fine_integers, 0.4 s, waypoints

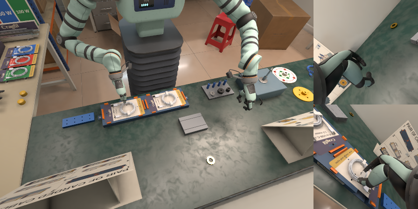R 301 -223 67, 0 0 -100, 100 0 0, 10, tips 13 23 104, 13 53 105, 5 37 53. L 516 304 107, 0 0 -100, -100 0 0, 12, tips 14 -22 91, 14 -57 92, 5 -37 62. Base. Camera 832 -221 723, -56 18 -81, 28 96 2
30056,-22256,6651,22218,22210,-78,952,1280,2326,10405,1268,5349,10527,530,3727,5297,51640,30414,10674,22220,-22176,7,1240,1441,-2196,9061,1418,-5707,9180,541,-3686,6211,0,0,0

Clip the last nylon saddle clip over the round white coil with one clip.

29948,-21484,6322,22226,22248,-57,0,1399,4076,9870,1628,3571,9819,527,3733,5294,51637,30392,10679,22218,-22179,9,1247,1458,-2197,9040,1403,-5730,9190,542,-3688,6223,9,19,0
